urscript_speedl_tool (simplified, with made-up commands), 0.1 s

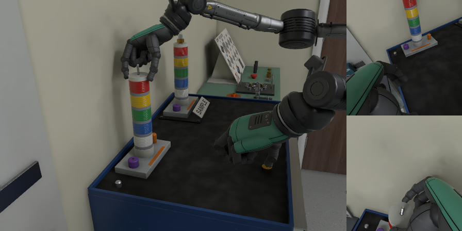R -94 217 731, -19 87 -46, -93 0 37, 34, tips 17 11 125, 15 75 126, 7 45 63, -10 43 56, -22 42 51. L 138 323 510, 9 94 34, 94 3 -33, 61, tips 15 -10 125, 24 -87 126, 6 -85 125, -10 -40 66, -21 -39 60. Base. Camera 461, -1 41 91, 100 3 0

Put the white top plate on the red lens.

right: speedl(in_tool([-0.023, 0.008, -0.020, -0.03, 0.00, 0.06]), a=5)
right: rq_move(142)
right: set_thumb([-0.010, -0.006, 0.000])
right: set_index([0.000, 0.025, 0.000])
right: set_middle([0.000, -0.010, 0.040])
right: set_ring([0.003, -0.004, 0.019])
right: set_little([0.000, 0.000, 0.030])
left: speedl(in_tool([0.080, 0.044, 0.113, -0.12, -0.43, 0.44]), a=5)
left: rq_move(119)
left: set_thumb([0.000, -0.022, 0.000])
left: set_index([0.000, 0.023, 0.001])
left: set_middle([0.000, -0.028, -0.001])
left: set_ring([0.000, 0.000, 0.000])
left: set_little([0.000, 0.000, 0.000])
set_base([0.000, 0.000, 0.00])
